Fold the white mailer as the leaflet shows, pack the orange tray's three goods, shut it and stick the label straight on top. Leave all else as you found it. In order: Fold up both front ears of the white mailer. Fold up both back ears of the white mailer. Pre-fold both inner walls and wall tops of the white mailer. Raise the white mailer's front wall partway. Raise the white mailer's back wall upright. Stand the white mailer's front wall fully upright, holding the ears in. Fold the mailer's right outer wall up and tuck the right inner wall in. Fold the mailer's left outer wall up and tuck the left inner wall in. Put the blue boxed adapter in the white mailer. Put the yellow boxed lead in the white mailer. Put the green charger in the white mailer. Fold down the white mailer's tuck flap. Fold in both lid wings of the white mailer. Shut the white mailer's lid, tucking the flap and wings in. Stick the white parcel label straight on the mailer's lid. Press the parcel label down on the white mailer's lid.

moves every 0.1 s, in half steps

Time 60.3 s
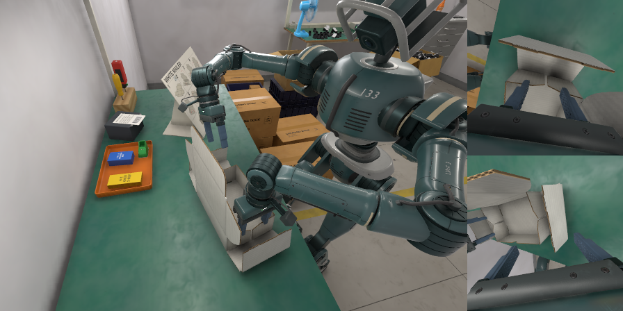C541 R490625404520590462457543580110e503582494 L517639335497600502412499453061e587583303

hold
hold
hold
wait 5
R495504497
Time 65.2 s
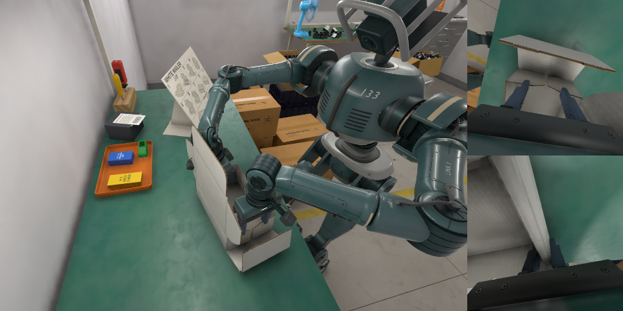C541 R502652392537591517454502589019e499588453 L517639335497600503412499453061e586583303

R498510510504500498490
R496508509504500498481
hold
hold
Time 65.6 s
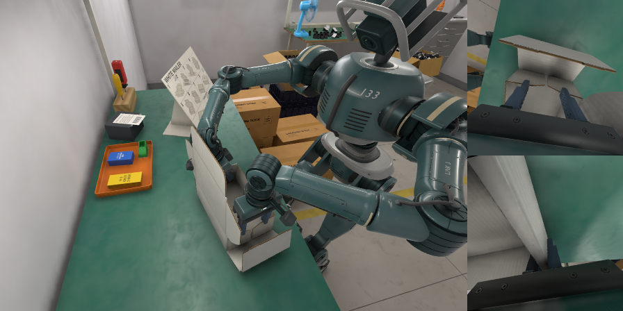C541 R501653393538591518454501589010e500588453 L517639335498600503412499453061e586583303

hold
hold
hold
R499504502
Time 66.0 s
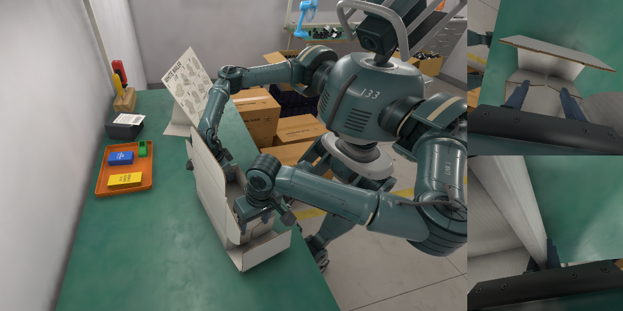C541 R501653393537591519454500589008e500588453 L517639335498600503412499453061e586583303

hold
hold
hold
hold
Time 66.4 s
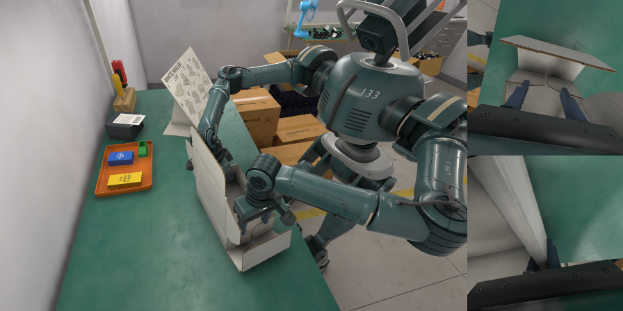C541 R501653393537591519454500589008e500588453 L517639335498600503412499453061e586583303

R499508502500498500507
R500514500
R500522500
R500528500
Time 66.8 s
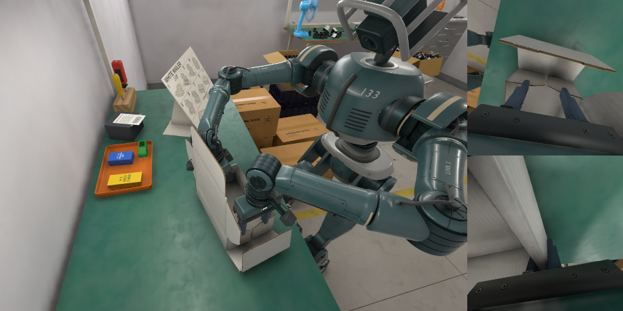C541 R501654393537591519454500589009e500589453 L517639335498600503412499453061e586583303

R500532500
R500534500
R500534500
R502534501
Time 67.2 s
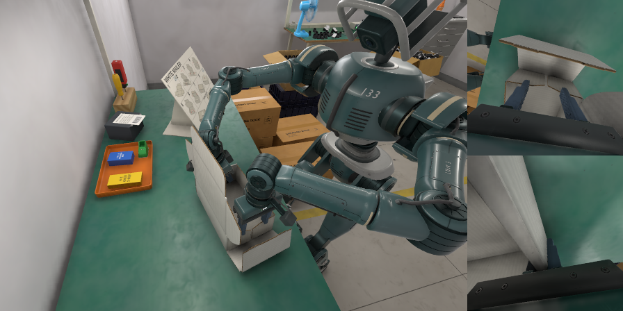C541 R501655393535592518454500589009e500589453 L517639335497600503412499453061e586583303

hold
R503532502
hold
hold
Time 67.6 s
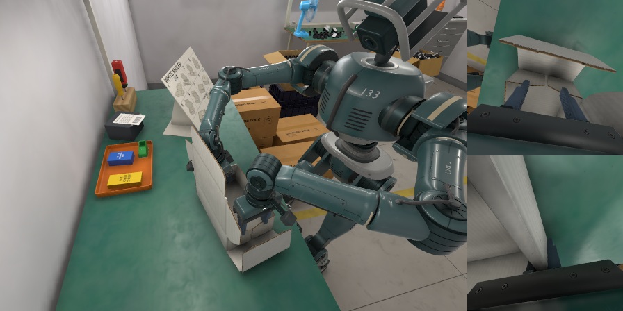C541 R501655393534592517454500589009e500589453 L517639335497600503412499453061e586583303

hold
hold
R503530502506500492513
R504530505510498492500
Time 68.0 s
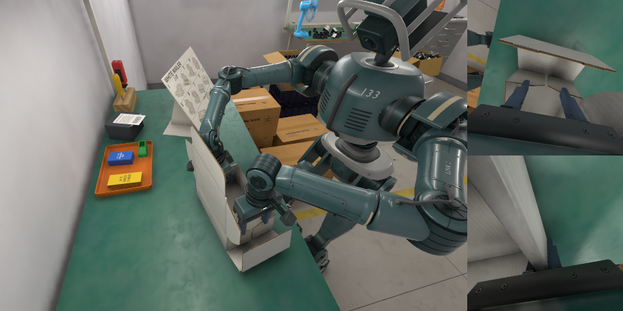C541 R501656393533593518454500589014e500589453 L517639335497600503412499453061e586583303

R502528508515494496500
R500526510519492496500
R502526511522492496500
R504528508
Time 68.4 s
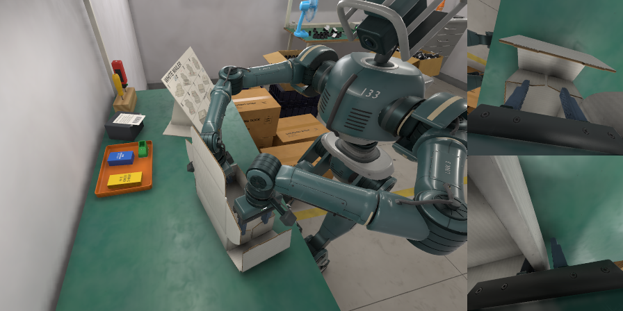C541 R500656394528593525453491588022e500588451 L517639335498600503412499453061e586583303

R505530506
R507534505
R505534506512494489500
hold
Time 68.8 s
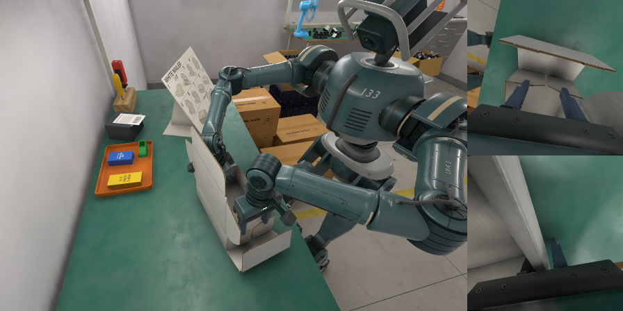C541 R499656394527593524452491588022e500588451 L517639335497600503412499453061e586583303

hold
hold
hold
R508522503506496485500
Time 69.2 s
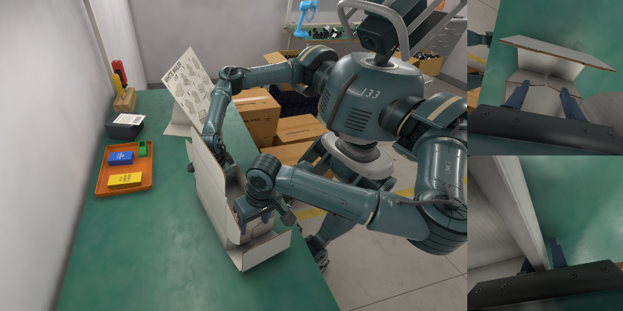C541 R499656394527593524452492588022e500588451 L517639335498600503412499453061e586583303

R510512500501500481506
R511504498499502480500
R509498497499504484500
R506500499501502488500
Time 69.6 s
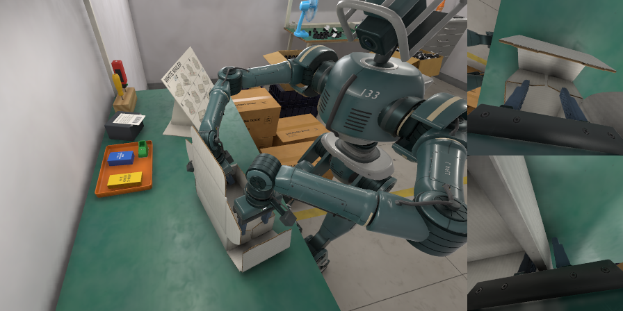C541 R501655393535592518454500589028e500589453 L517639335498600503412499453061e586583303

hold
hold
hold
hold
L497496501498502499500
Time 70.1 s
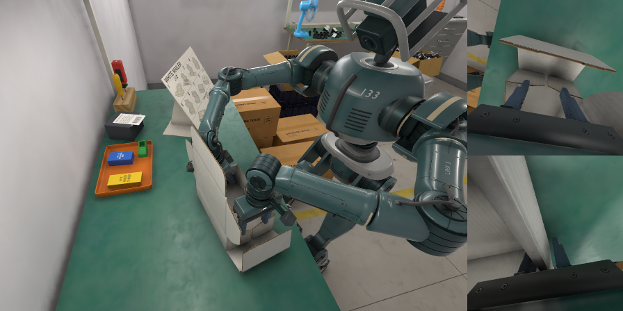C541 R501655393537591519454500589028e500590453 L517639335498600503412499453061e586583303

L494472505500508500540
L490450510503528509540
L493444510504550515540
L498450506505558518535
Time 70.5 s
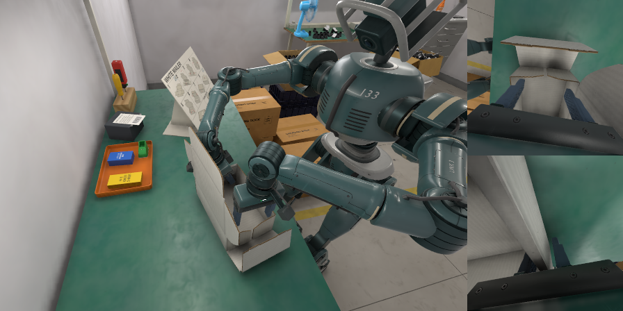C541 R501655393537591519454500589028e500590453 L515630337493600505404494472084e587580302

L499456504505560518500e522484486
L502462501505560518500
L507468497505560518500
L513472492506558516500
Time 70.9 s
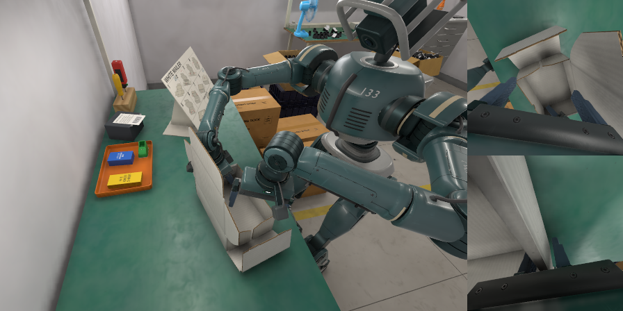C541 R501655393537591519454500589028e500589453 L516621337483598513404481518110e593578299

L516474487507558517500
L520480482506560519500
L525486478505560518500
L528490473505560518500
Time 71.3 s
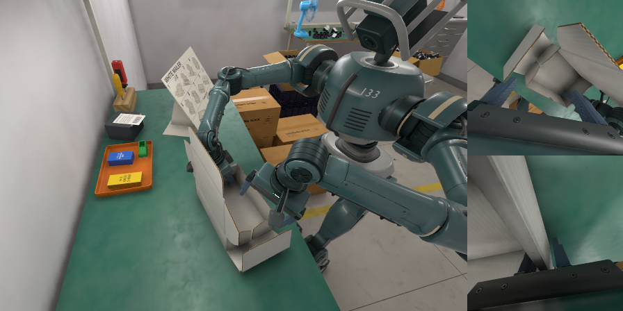C541 R501655393537591519454500589028e500589453 L521616333478594526425467557110e602580294

L532498471505558518500
L530520470504550515500
L525538474504540512500
L515544481503524507500
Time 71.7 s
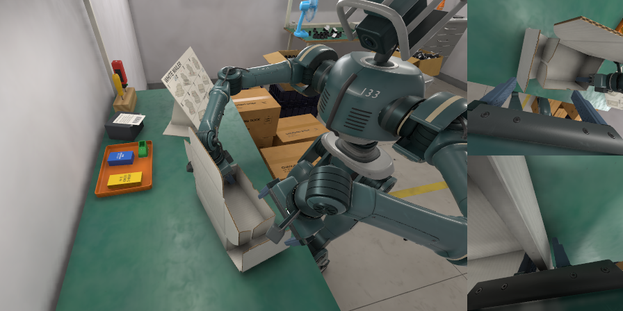C541 R501655393537591519454500589028e500589453 L528619327479591537456458579110e611585292

L506538487
L502524494
hold
hold
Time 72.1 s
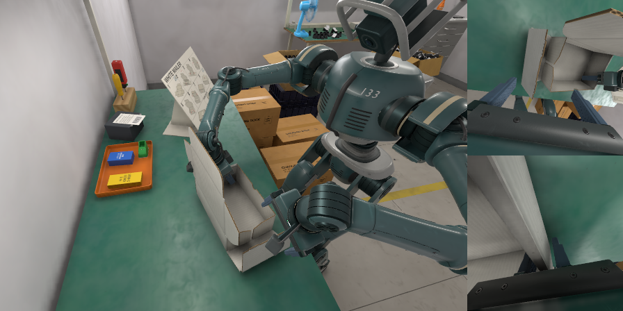C541 R501655393536591518454500589028e500589453 L529624325480591537459458581110e613587291

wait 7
L500500500
hold
hold
hold
L499522502
L498546506503500502500
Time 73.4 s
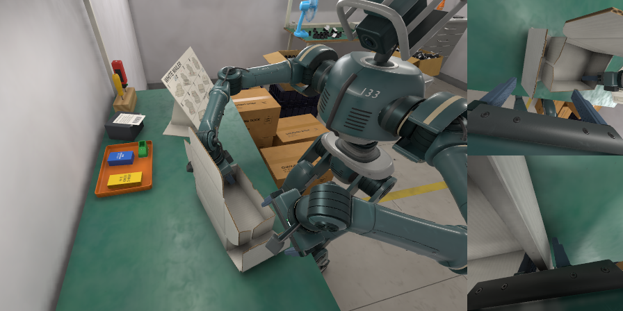C541 R501655393536591518454500589028e500589453 L529626326480591537459458581110e613588291

L496570509506500502500e507522500
L496580509508500503500
L494570513509500504500
L493552514508500506500
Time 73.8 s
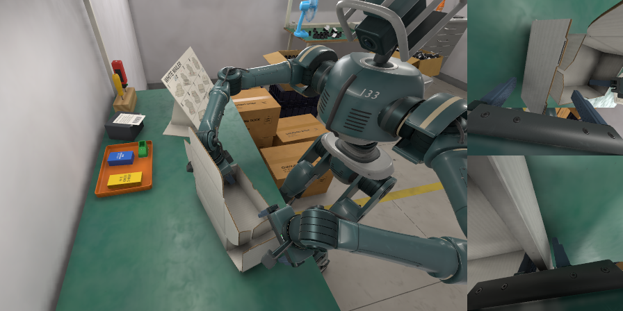C541 R501655393536591518454500589028e500589453 L528641328478588543460452578110e614594292

L490520522508500506500
L487490525511500505500
L484474530513500506500
L482468534513500506500
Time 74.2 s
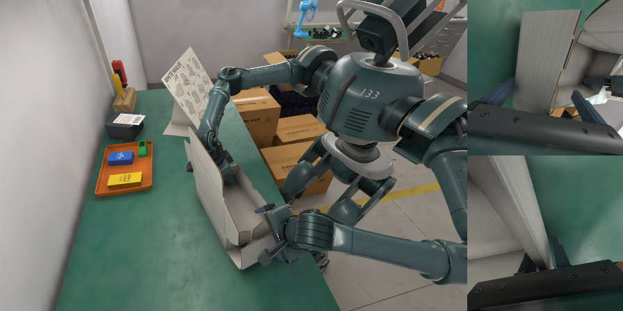C541 R501655393536591519454500589028e500589453 L525641334474583550462444574110e613597292

L482466534514500507500
L482462534519500508500
L483468532517500507500
L482476529514500507485
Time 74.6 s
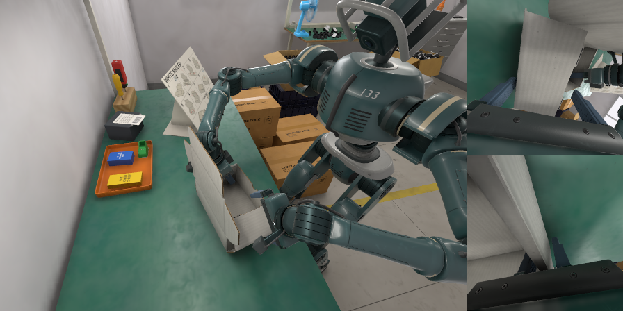C541 R501655393536591519454500589028e500589453 L522634341470575559466434567110e611597293

L486492524511500505500
L490504518507500505473
L495510507502500501500
L502512497498500499476
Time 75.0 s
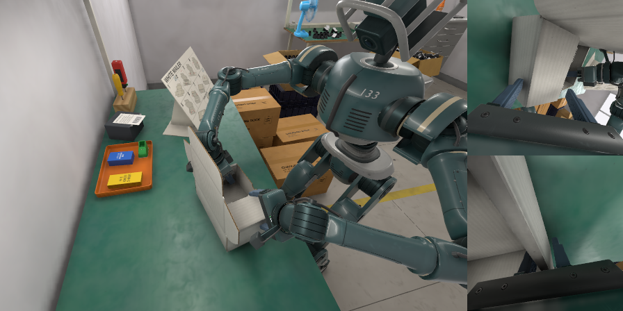C541 R501655393536591518454500589028e500589453 L520633344468571562468430564081e611599294

L502514494495500497500
L501516496491500496488
L500518500485500490500
L502520504478502482495
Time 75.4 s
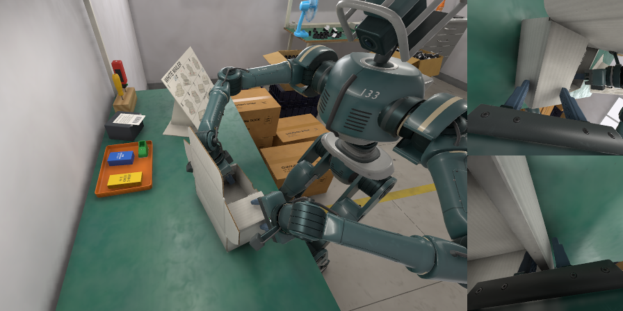C541 R501655393537591518454500589028e500589453 L521637343471577556464437568061e609598294

L502524504471502475500
L504526505468502473494
L506526502469504471500e442472521
L506528502472506471493
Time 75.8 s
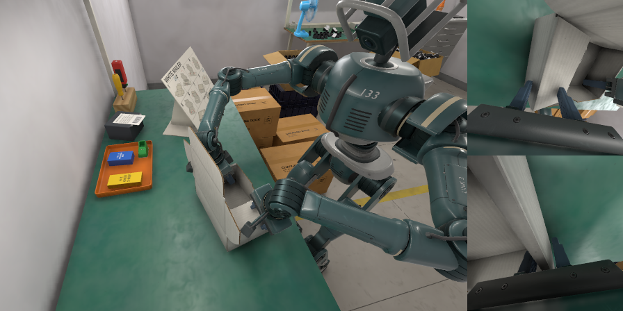C541 R501655393536591519454500589028e500589453 L521641343489592537455462581050e598592297

L507528500474504470500
L509528501479504474490
L509524497485504475500
L508522498491504474490
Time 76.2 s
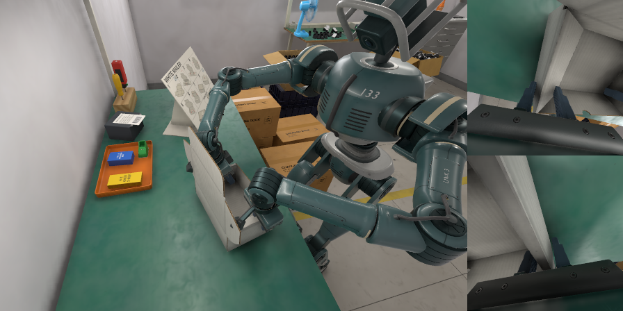C541 R501655393536591519454500589028e500589453 L523645343509597522452485587035e588590303

L511522495494504474500
L511522498499506477490
L515524496500504478500
L518524498502504477500
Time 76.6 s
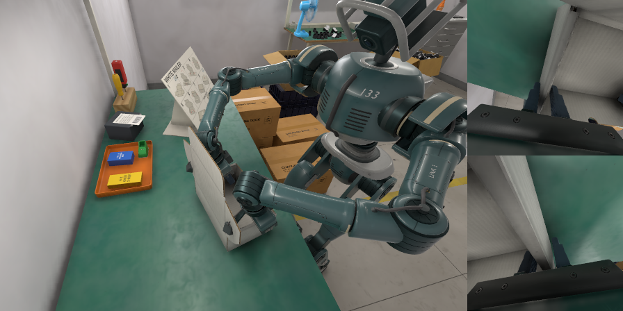C541 R501655393537591519454500589028e500589453 L525648342526595519453495588020e581590307

L519524496502504480500
L516520494501502484500
L513514492
L508508491499500494481
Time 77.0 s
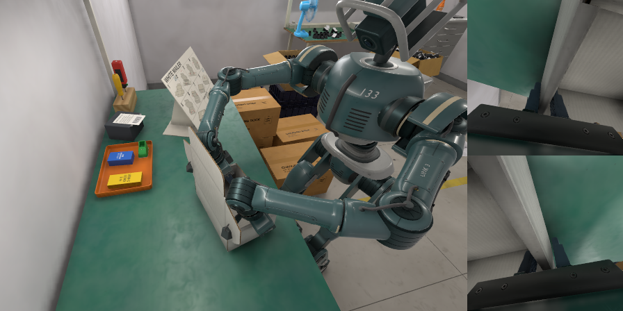C541 R501655393536591519454500589028e500589453 L527651342536591520454498589019e579592310

hold
hold
hold
hold
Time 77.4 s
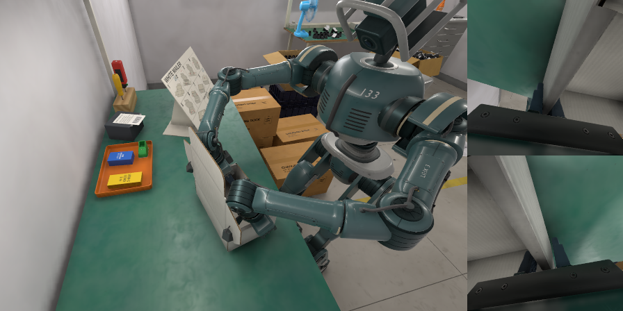C541 R501655393536591519454500589028e500589453 L527651341536591520454499589009e579592310

L504502498498502499500
hold
hold
hold
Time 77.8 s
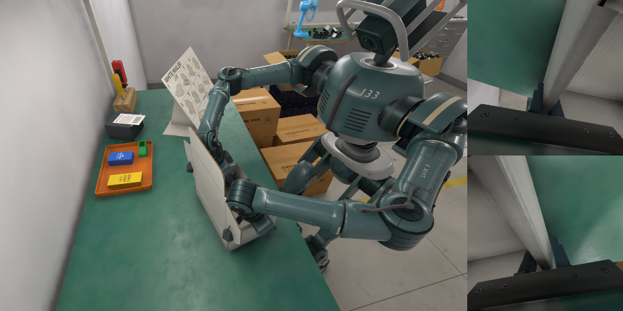C541 R501655393536591519454500589028e500589453 L527651341536591520454499589008e579592310

hold
hold
L501506498498502499507
L500512500
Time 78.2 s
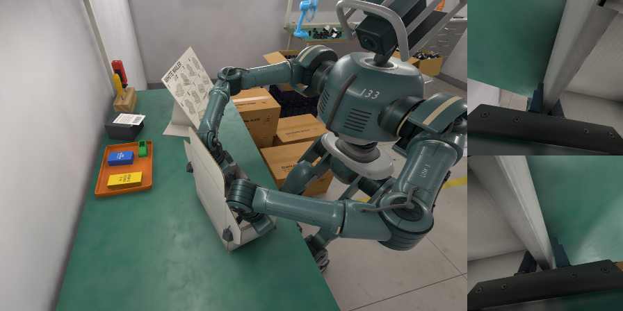C541 R501655393536591519454500589028e500589453 L527651341537591520454500589009e579592310

L500520500
L499528502
L501530503
L501530503
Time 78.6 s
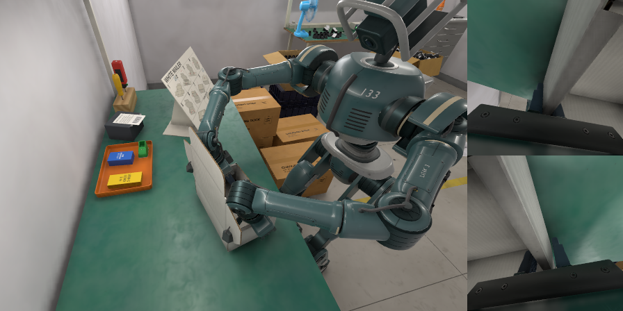C541 R501655393537591519454500589028e500589453 L527653341536591519454500589009e579593310

L502532504
L503532502
hold
L504528505503502492500
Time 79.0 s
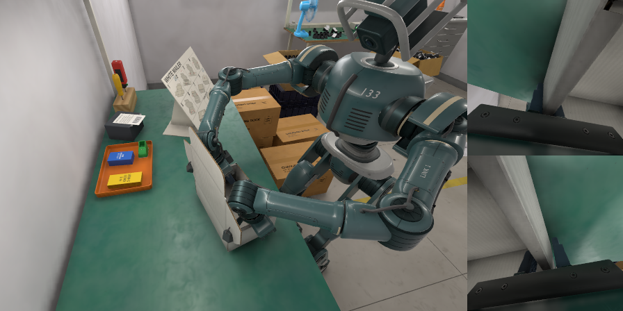C541 R501655393537591519454500589028e500590452 L527654341534592518454500589009e579593310

hold
hold
hold
hold
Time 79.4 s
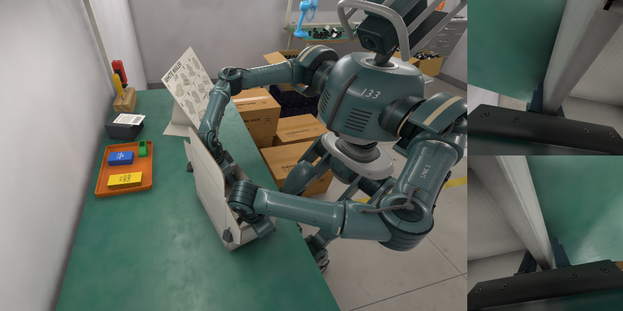C541 R501655393537591519454500589028e500590452 L527654341533593518454500589009e579593310

L507526505502502490513
L506526502498504489500
L508524498493506485500
L509524497491510482500
